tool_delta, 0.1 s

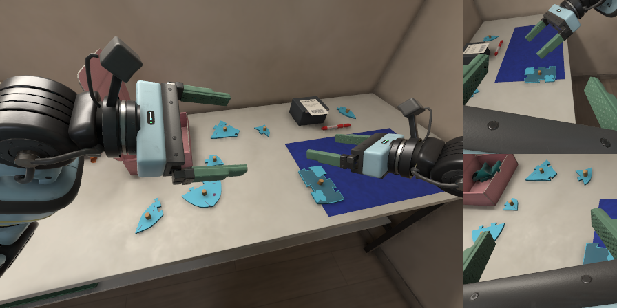R 223 302 319, -58 45 68, 79 13 59, 110. L -4 178 219, 90 30 31, 19 37 -91, 110. Base. Head 0 46. Camera 509, 0 72 70, 100 0 0

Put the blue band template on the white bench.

R478521507487490503500 L500500500
